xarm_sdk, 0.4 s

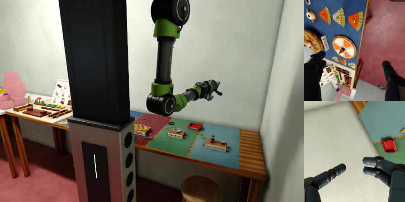R 576 -388 1139, 84 -13 -53, -42 47 -78, 34, tips 0 -26 130, 12 25 130, -12 25 130. L 282 427 1048, 33 34 -88, -94 6 -33, 126, tips 0 75 145, 12 -74 147, -12 -74 147. Base. Camera -689 -454 1441, 89 36 -29, 38 -93 0
right.set_servo_cartesian([576.1, -388.0, 1139.4, -124.1, 20.2, -111.7])
right.set_gripper_position(229)
right.move_thumb(0.0, -25.8, 129.6)
right.move_index(11.5, 25.2, 130.4)
right.move_middle(-11.5, 25.2, 130.4)
left.set_servo_cartesian([281.5, 427.3, 1048.1, -159.3, 20.1, -86.4])
left.set_gripper_position(850)
left.move_thumb(0.0, 75.2, 145.4)
left.move_index(11.5, -74.1, 146.5)
left.move_middle(-11.5, -74.1, 146.5)
base.move(0.0, 0.0, 0.0)

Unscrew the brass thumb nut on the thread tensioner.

right.set_servo_cartesian([560.4, -397.6, 1092.3, -137.3, 24.4, -132.3])
right.set_gripper_position(228)
right.move_thumb(0.0, -26.0, 129.6)
right.move_index(11.5, 25.1, 130.3)
right.move_middle(-11.5, 25.1, 130.3)
left.set_servo_cartesian([281.6, 427.1, 1048.1, -159.3, 20.2, -86.4])
base.move(-0.1, -0.1, 0.0)
